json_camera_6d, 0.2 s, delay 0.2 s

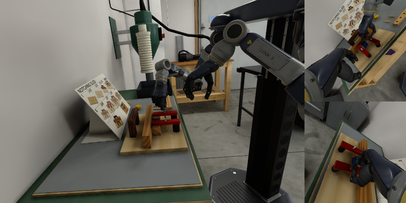R 59 41 813, 10 95 31, -29 33 -90, 12, tips 17 28 107, 18 65 108, 6 45 63, -10 43 56, -22 42 51. L 181 -22 608, 11 94 33, 94 2 -35, 38, tips 15 -20 124, 24 -73 125, 7 -73 125, -10 -40 66, -21 -39 60. Base. Camera 417, -11 -94 -33
{"right": {"position": [0.059, 0.041, 0.813], "rotation": [0.953, 0.001, -0.304, -0.288, 0.326, -0.900], "gripper": 0.012, "thumb": [0.017, 0.028, 0.107], "index": [0.018, 0.065, 0.108], "middle": [0.006, 0.045, 0.063], "ring": [-0.010, 0.043, 0.056], "little": [-0.022, 0.042, 0.051]}, "left": {"position": [0.181, -0.022, 0.608], "rotation": [0.335, -0.344, 0.877, 0.936, 0.017, -0.350], "gripper": 0.038, "thumb": [0.015, -0.020, 0.124], "index": [0.024, -0.073, 0.125], "middle": [0.007, -0.073, 0.125], "ring": [-0.010, -0.040, 0.066], "little": [-0.021, -0.039, 0.060]}, "base": [0.000, 0.000, 0.000]}

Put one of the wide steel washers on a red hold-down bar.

{"right": {"position": [0.060, 0.045, 0.814], "rotation": [0.953, 0.001, -0.304, -0.288, 0.325, -0.901], "gripper": 0.000, "thumb": [0.017, 0.030, 0.105], "index": [0.019, 0.060, 0.106], "middle": [0.006, 0.045, 0.063], "ring": [-0.010, 0.043, 0.056], "little": [-0.022, 0.042, 0.052]}, "left": {"position": [0.181, -0.022, 0.607], "rotation": [0.335, -0.344, 0.877, 0.936, 0.017, -0.351], "gripper": 0.039, "thumb": [0.015, -0.020, 0.124], "index": [0.024, -0.073, 0.125], "middle": [0.007, -0.073, 0.125], "ring": [-0.010, -0.040, 0.066], "little": [-0.021, -0.039, 0.059]}, "base": [0.000, 0.000, 0.000]}
